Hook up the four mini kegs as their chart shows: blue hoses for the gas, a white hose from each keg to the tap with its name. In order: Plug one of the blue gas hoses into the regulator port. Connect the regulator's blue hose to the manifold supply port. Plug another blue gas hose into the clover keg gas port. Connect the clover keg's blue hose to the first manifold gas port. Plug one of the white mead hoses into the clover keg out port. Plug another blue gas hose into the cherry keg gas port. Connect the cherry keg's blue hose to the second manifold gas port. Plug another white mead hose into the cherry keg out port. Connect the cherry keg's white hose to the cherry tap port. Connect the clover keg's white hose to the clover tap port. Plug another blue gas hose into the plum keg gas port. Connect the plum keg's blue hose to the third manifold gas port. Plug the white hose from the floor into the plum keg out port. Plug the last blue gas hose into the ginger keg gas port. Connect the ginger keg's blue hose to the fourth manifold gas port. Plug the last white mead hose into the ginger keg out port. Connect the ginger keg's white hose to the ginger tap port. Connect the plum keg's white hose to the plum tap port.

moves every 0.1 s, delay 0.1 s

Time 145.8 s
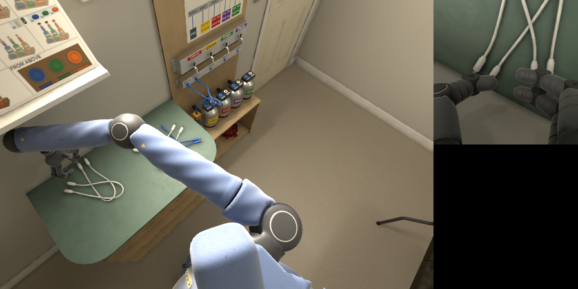C561 R318764356500600500473500404026t500475659i515524661m485524660e424655343

B500539500
B500523500
hold
R504498502
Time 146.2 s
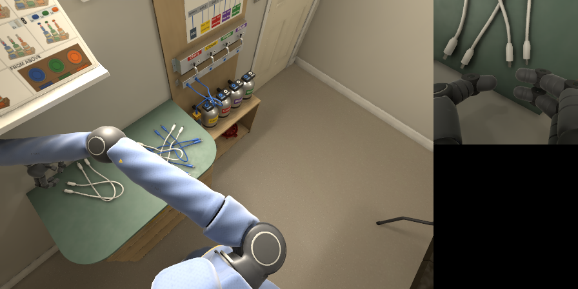C561 R308765347501600500472500404026t500475659i515524661m485524660e417655336

hold
hold
hold
R506506496500499500500
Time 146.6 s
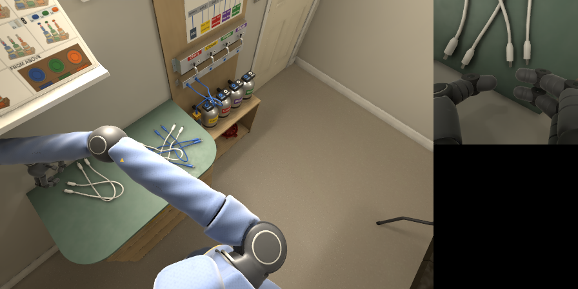C561 R309764348500600499472499404026t500475659i515524661m485524660e417655336

R512515495500497500500
R519525493501495500500
R522531489501494500500t500501500i500499500m500499500
R518530490500495500500
